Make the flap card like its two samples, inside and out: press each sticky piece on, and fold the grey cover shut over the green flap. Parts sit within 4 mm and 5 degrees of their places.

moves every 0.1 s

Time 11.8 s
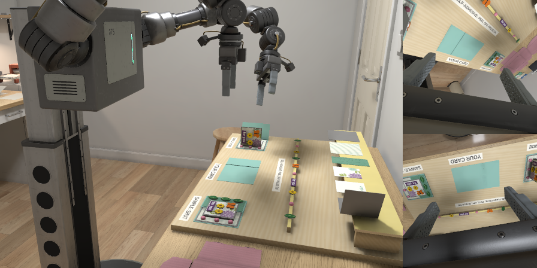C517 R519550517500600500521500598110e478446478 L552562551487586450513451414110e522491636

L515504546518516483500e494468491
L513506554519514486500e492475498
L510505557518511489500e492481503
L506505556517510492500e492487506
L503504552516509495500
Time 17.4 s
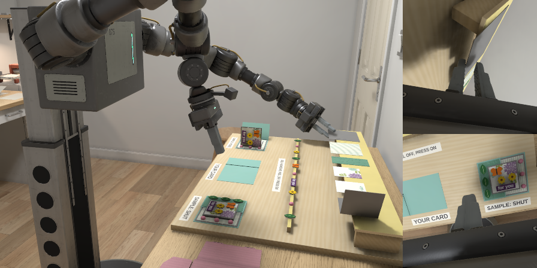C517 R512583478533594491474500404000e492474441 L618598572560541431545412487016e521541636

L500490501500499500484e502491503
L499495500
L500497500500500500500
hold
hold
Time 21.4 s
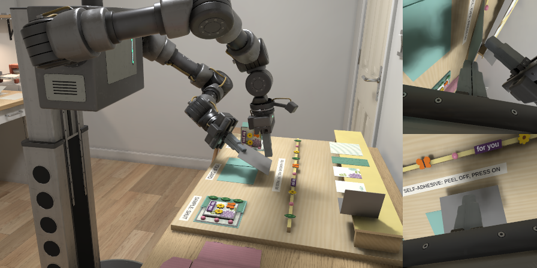C517 R549595505517598495473500404000e504494468 L531594510560541431545412488000e515564621

R494509502 L484510504
R490514503 L476514505
R489516504e502508505 L475514506
R489517505 L480514506
R488517505 L489514504
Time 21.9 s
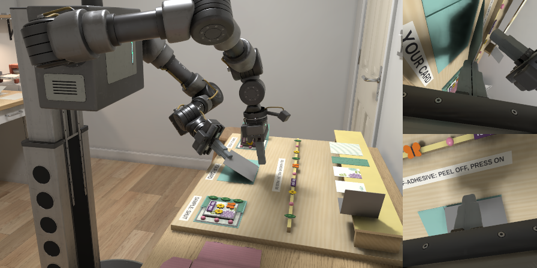C517 R544603507517598495473500404000e504497469 L520601513560541431546412488000e505576620

R489516505 L496513502
R491515504 L497512500
R493514503 L496514500e498502500
R496513501 L497515500e500501500
R500512500e501513497 L499512500
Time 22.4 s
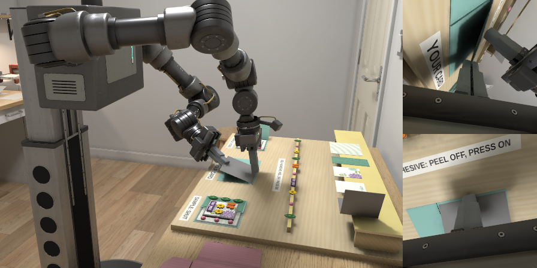C517 R540610509517598495473500404000e505502470 L518606513561539431544411488001e502579620

R501511499e501515495
R501507499e501512498
hold
L501504499501501502512
hold
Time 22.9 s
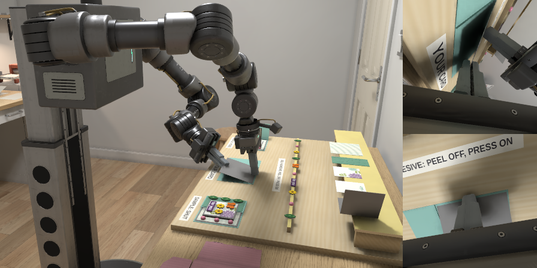C517 R540611509517598495473500404000e506506469 L518607513561539431543411488002e501579621

hold
hold
hold
hold
L496500501
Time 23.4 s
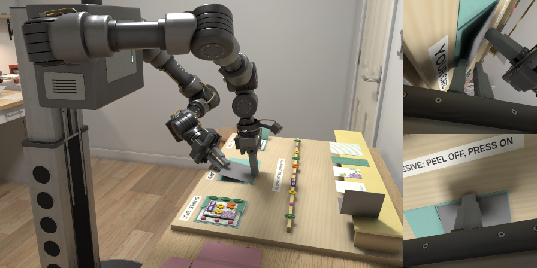C517 R540612509517598495473500404000e506506469 L518607513560540431545411487014e502578621

L486500504
L483497511
L491493521
R501500500 L503487532
R501494500 L510482540e507479540
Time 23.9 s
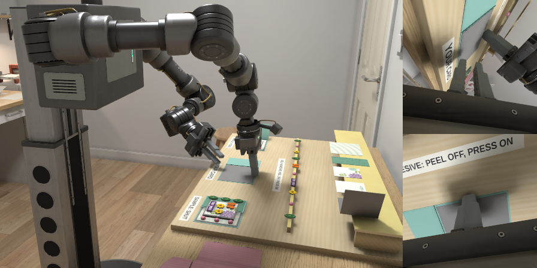C517 R540612509517598495473500404000e506507469 L515604524560541431545412487014e498579628

R495490502 L519475539e517465541
R484489504 L528470531e526450535
R477492506 L536467523500500500503
R476498506 L542471518
R482503505 L547478515
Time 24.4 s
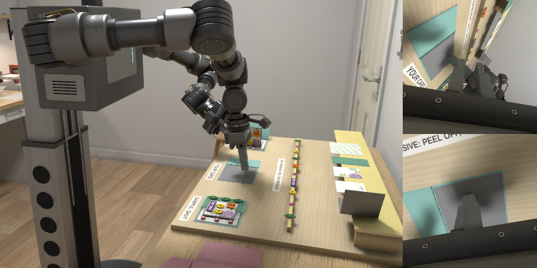C517 R532608511517598495473500404000e505503467 L531589537560540431545411487017e510553646

R491507503 L551486514
R497510501 L553491512e513450508
R499511500 L554495510e511461501
R500509500 L553498508
L554498508
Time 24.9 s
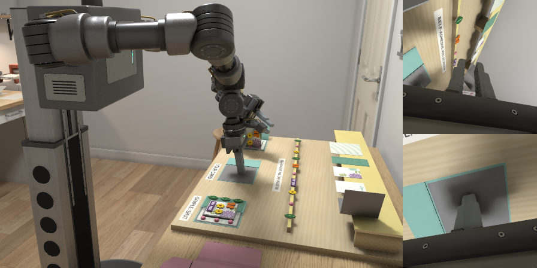C517 R530612512517598495473500404000e505506468 L558586543560540431545411487017e516530650

L555498508
L555498508e508486491
L554499508500499500500
L554498507
L548499507
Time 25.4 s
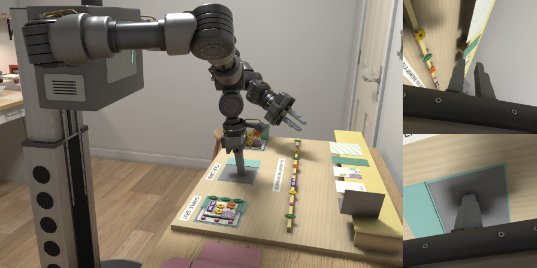C517 R530612512517598495473500404000e505506468 L586585547560540431545411488017e520525645

L539499506
L524500504
L511500501
L503500500
hold
hold
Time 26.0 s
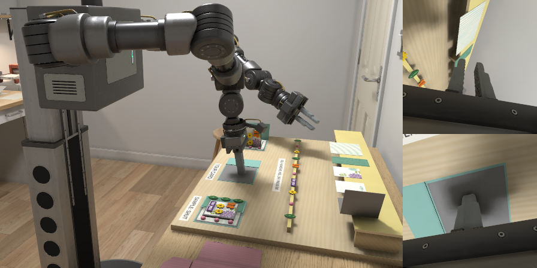C517 R530612512517598495473500404000e505506468 L595584549560540431545411488017e522525642

R500498500 L505508495
R501492499 L510516490e506508484
R502483497 L513524485e508513476
R502477491 L514526483
R504477478 L512523484
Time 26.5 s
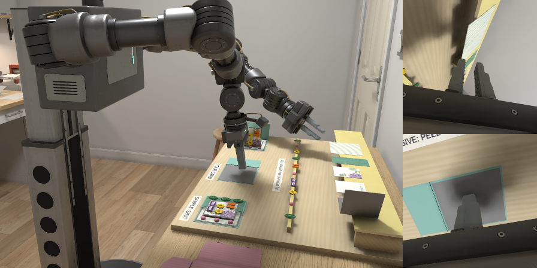C517 R531606510517598495473500404000e505502466 L600593543560540431545412488017e525531633

R508478465 L511517487
R510480458e492480467 L511512490
R510481457 L512509491
R510482457 L513505493
R510482459 L512504494
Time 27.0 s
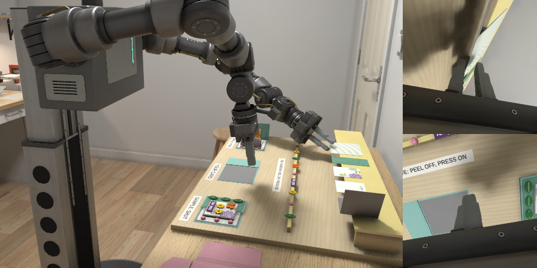C517 R535597492517598495473500404000e501492449 L606599538560540431545411488017e526537623

R508486467 L508498495
R506489476 L504493498
R502495487 L501490500
L500490500500500500483
L499496501
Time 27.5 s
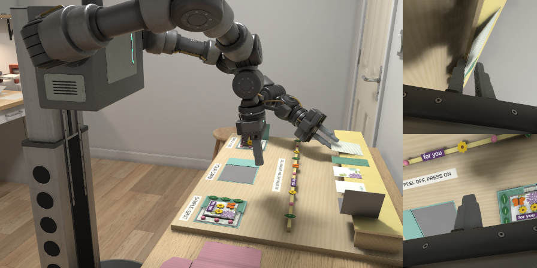C517 R538591480517598496473500404000e497489440 L608597537560540431545412488017e527535622

L500497500
hold
L500500500
hold
R501500500
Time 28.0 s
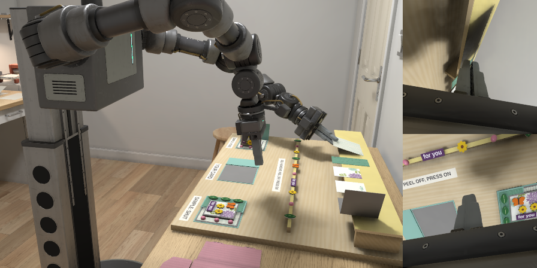C517 R538591480517598495473500404000e497489441 L609595537561539431544411488002e527535622

hold
hold
hold
L498493501
L495482501
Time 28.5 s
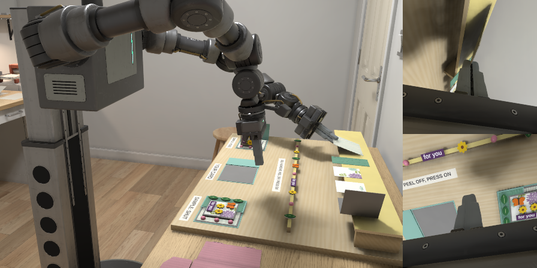C517 R538591480517598495473500404000e497489441 L609592537561539431543411488000e527534623

L486476498
L474477494e500477515
L462482490e498483516
L451492486e497491514
L446498484e497497511
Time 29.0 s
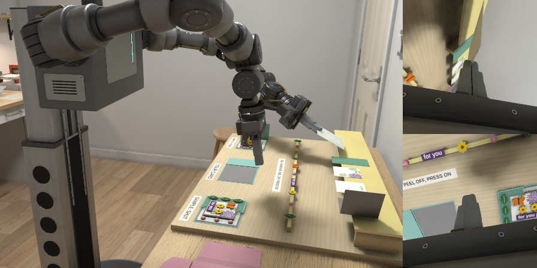C517 R538591480517598495473500404000e497489441 L591584532560541432545412487000e527526630

L445499483
L446499483
L445500483
L446500483e500508496
L445502482e501513490
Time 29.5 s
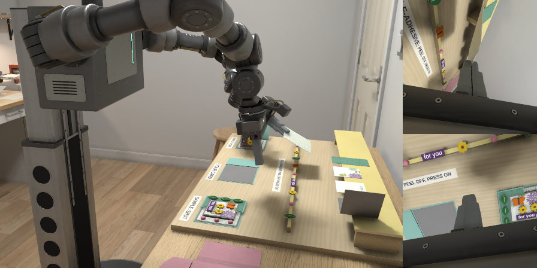C517 R538591480517598495473500404000e497489441 L563584524560541432545412487000e526528632

L446507480e501521484
R500501501 L449512479e499530481
R504501509 L451517478e496539476
R508503519 L454520478e492546473
R513505531 L462520481e490544474
